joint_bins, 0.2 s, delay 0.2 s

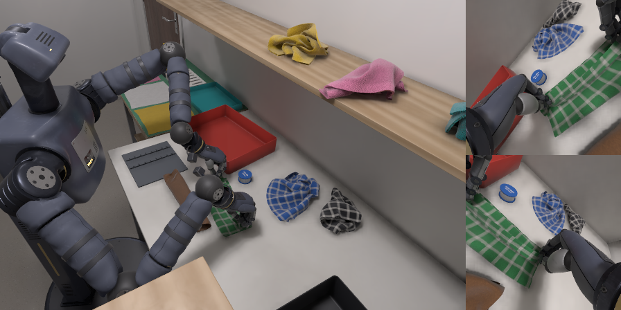R joints 42 30 -32 107 43 -88 14, 568 -145 846, -1 0 -100, 89 45 -1, 0, tips 18 48 121, 19 58 126, 4 49 123, -13 48 121, -27 50 109. L joints 112 20 -122 116 60 -70 114, 505 54 846, 0 0 -100, -99 -16 0, 0, tips 13 -43 125, 24 -46 124, 6 -51 127, -10 -43 56, -22 -42 51. Torso joints 587. Base. Camera 488 -759 1588, 7 78 -62, 100 -8 1

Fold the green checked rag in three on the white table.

133 126 126 123 131 120 128 0 128 128 128 128 128 128 128 128 128 128 128 128 128 128 128 128 129 130 124 137 131 120 0 128 128 128 128 128 128 128 128 128 128 128 128 128 128 128 128 128 128 128
